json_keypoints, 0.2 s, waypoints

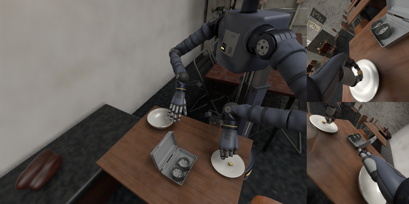R 406 70 823, 4 6 -100, 50 86 7, 30, tips 56 104 74, 27 144 97, 5 153 102, -17 145 98, -39 121 88. L 291 383 791, -6 14 -99, -60 -80 -8, 4, tips 15 -33 124, 16 -59 125, 7 -45 62, -10 -43 56, -22 -42 51. Camera 639 769 1467, -9 -80 -60, -98 17 -9
{"right": {"points": [400.7, 63.3, 942.8, 393.1, 49.0, 821.3, 418.0, 91.8, 824.9], "thumb": [55.8, 104.0, 74.3], "index": [26.8, 143.8, 96.8], "middle": [4.5, 153.4, 101.9], "ring": [-17.4, 144.7, 97.6], "little": [-39.1, 121.0, 87.8]}, "left": {"points": [298.5, 365.6, 909.8, 283.6, 373.2, 790.4, 297.8, 392.2, 792.2], "thumb": [15.4, -33.3, 123.7], "index": [16.0, -59.2, 124.9], "middle": [6.8, -45.2, 62.5], "ring": [-10.1, -42.5, 56.0], "little": [-22.0, -42.1, 51.0]}}

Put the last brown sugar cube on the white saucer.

{"right": {"points": [400.7, 63.2, 942.9, 393.2, 49.0, 821.4, 418.1, 91.8, 825.0], "thumb": [55.8, 104.1, 74.2], "index": [26.9, 143.7, 96.9], "middle": [4.4, 153.4, 101.9], "ring": [-17.4, 144.4, 97.8], "little": [-39.3, 122.3, 85.4]}, "left": {"points": [292.2, 366.5, 905.7, 278.1, 375.7, 786.4, 290.1, 391.7, 787.9], "thumb": [16.1, -44.5, 120.6], "index": [17.2, -47.5, 121.1], "middle": [6.7, -45.2, 62.4], "ring": [-10.5, -41.9, 56.5], "little": [-21.6, -42.1, 51.1]}}
